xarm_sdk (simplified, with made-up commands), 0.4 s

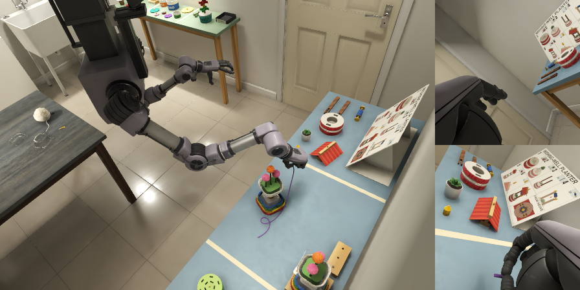R 646 -328 141, -3 -1 -100, 98 18 -3, 0, tips 16 39 109, 21 51 110, 5 45 64, -12 42 57, -28 40 52. L 450 307 220, 49 12 -87, -87 12 -47, 96, tips 15 22 118, 27 -115 120, 5 -117 119, -17 -116 115, -42 -112 96. Base. Camera 330 -1066 1151, 1 68 -73, 98 -15 -13
right.set_servo_cartesian([645.9, -327.6, 141.5, -178.2, 0.5, 100.6])
right.set_gripper_position(0)
right.move_thumb(15.9, 38.6, 108.8)
right.move_index(21.2, 51.0, 110.3)
right.move_middle(5.0, 44.7, 64.5)
right.move_ring(-11.7, 42.3, 57.4)
right.move_little(-27.7, 39.8, 52.1)
left.set_servo_cartesian([450.4, 307.1, 219.9, -151.4, 9.6, -92.7])
left.set_gripper_position(850)
left.move_thumb(15.5, 22.1, 117.5)
left.move_index(26.9, -114.7, 120.4)
left.move_middle(5.0, -116.8, 119.2)
left.move_ring(-17.2, -116.4, 115.3)
left.move_little(-41.9, -111.6, 96.0)
base.move(0.0, 0.0, 0.0)

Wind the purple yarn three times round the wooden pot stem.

right.set_servo_cartesian([567.8, -264.1, 136.9, -175.3, -1.2, 98.3])
right.move_thumb(15.9, 43.7, 105.9)
right.move_index(20.2, 46.1, 107.3)
right.move_middle(5.0, 44.7, 64.4)
right.move_ring(-11.5, 42.4, 57.4)
right.move_little(-27.4, 39.9, 52.0)
left.set_servo_cartesian([450.0, 306.8, 219.7, -151.3, 9.6, -92.7])
left.move_thumb(15.2, 23.3, 117.7)
left.move_index(27.0, -118.2, 117.4)
left.move_middle(5.0, -116.3, 119.8)
left.move_ring(-17.2, -115.7, 116.0)
left.move_little(-42.2, -111.5, 96.5)
base.move(0.1, 0.1, 0.0)
